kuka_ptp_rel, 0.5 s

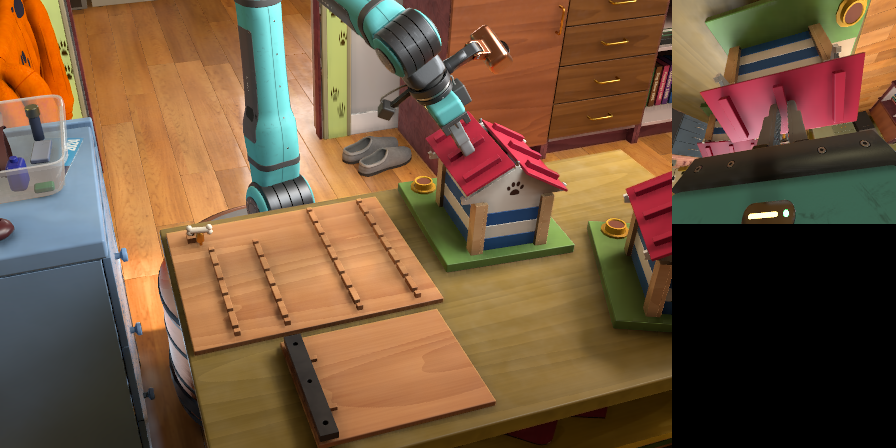R joints -2 -11 108 30 75 -79, 573 127 188, 12 48 -87, -97 25 0, 11. Camera 1525 -630 839, -73 39 -56, 47 88 -1

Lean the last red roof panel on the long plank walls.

PTP_REL {A1 -0.04, A2 0.10, A3 0.45, A4 0.07, A5 -0.50, A6 -0.25}
GRIP(0.2)
